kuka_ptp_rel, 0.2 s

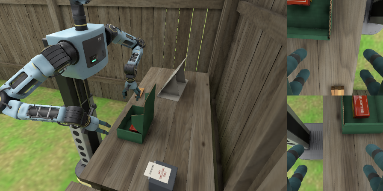R joints -54 43 28 136 82 -79 10, 231 -252 200, 0 57 -82, 100 0 0, 90, tips 19 -53 131, 19 53 131, -19 54 131, -19 -54 131. L joints 45 56 -93 135 43 -81 87, 247 152 133, 0 -1 -100, -100 -6 0, 83, tips 19 49 131, 19 -49 131, -19 -50 131, -19 49 131. Torso joints 841. Base. Camera 653 -755 808, -27 79 -56, 95 32 -1

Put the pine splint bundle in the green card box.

R: GRIP(91.2)
L: PTP_REL {A1 -1.48, A2 10.03, A3 -0.39, A4 0.41, A5 -0.38, A6 7.18, A7 -6.24}
